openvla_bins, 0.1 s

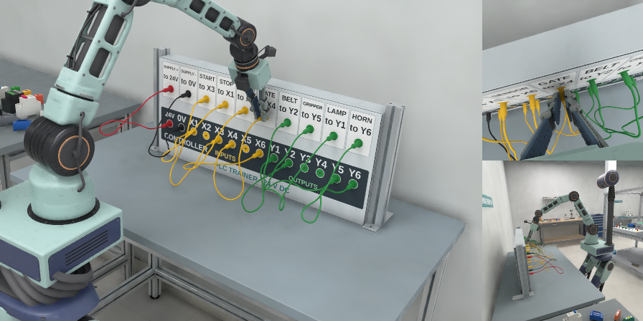R 56 -135 1639, 22 66 72, 82 28 -50, 11. Base. Camera 796, 6 -91 -41

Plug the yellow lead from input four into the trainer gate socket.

128 128 128 128 128 128 51 128 128 128
